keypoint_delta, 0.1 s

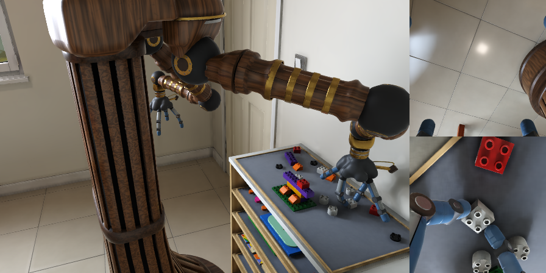R 497 731 991, 0 100 0, -91 0 -41, 33, tips 0 -26 179, 141 0 162, 0 26 179, -145 0 158. L -277 752 1806, 0 100 -1, 99 0 -11, 195, tips 0 110 179, 110 0 179, 0 -110 179, -110 0 179. Base. Camera 767, -2 42 91, 100 4 0

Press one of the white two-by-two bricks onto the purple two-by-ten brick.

R500506500483500492516500507t500511494i501500499m500481490r505500504 L500500500 B500500500
